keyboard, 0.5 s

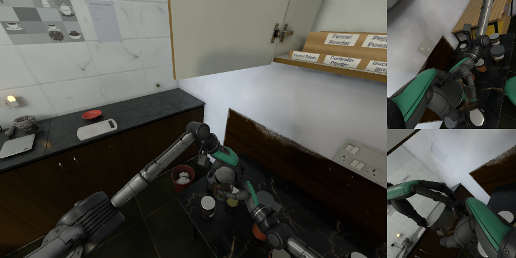R 120 503 347, -90 8 42, 42 -1 91, 74, tips 14 2 125, 21 91 125, 4 91 125, -12 90 122, -28 89 109. L 117 461 346, 0 100 0, -100 0 4, 92, tips 15 7 124, 21 -101 126, 4 -100 125, -13 -99 122, -27 -98 106. Base. Head 0 36. Camera 1530, 0 58 81, 100 0 0

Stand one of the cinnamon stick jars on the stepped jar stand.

R> x15 L> r11 x2 index 0 1 0
